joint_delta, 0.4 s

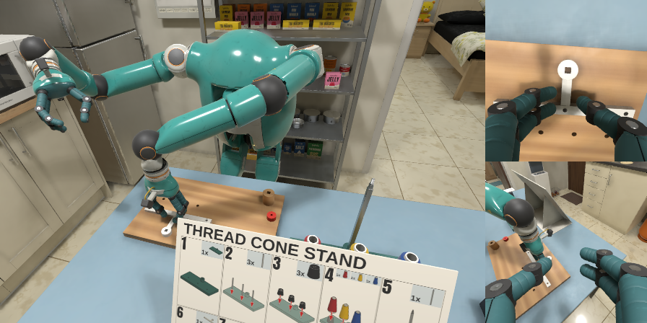R joints 56 70 3 100 103 -77 69, 556 -264 1128, 48 69 -54, 82 -57 0, 34, tips 0 -26 146, 12 25 147, -12 25 147. L joints 115 20 -96 57 -74 75 -29, 557 -55 857, 0 0 -100, 4 -100 0, 24, tips 0 21 145, 12 -19 146, -12 -20 146. Torso joints 433. Base. Camera 962 313 1409, -75 -27 -60, -30 95 -4

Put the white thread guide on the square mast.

Rt500500500i500500500m500500500 L485490497483495491484499t500500500i500500500m500500500
